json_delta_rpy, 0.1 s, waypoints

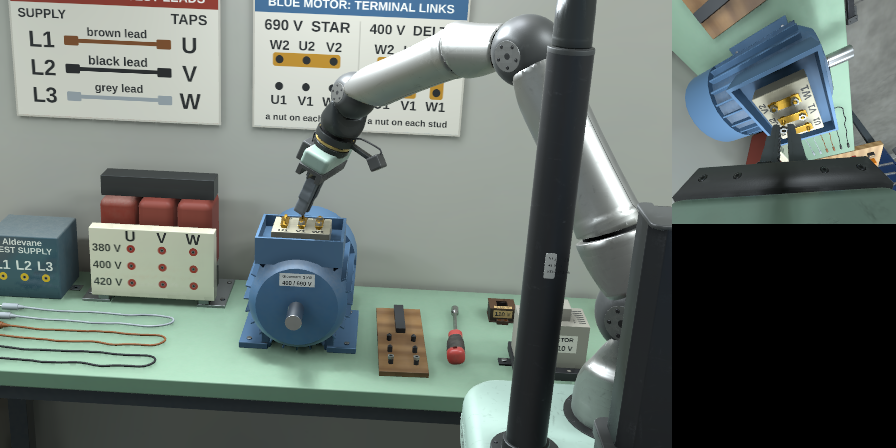R 441 488 254, 13 36 -92, -94 34 0, 9. Camera -1182 352 800, 94 5 -34, 6 -100 4

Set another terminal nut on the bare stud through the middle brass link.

{"arm": {"position": {"x": 0.0, "y": 0.0, "z": -6.0}, "grip": 0.00}}
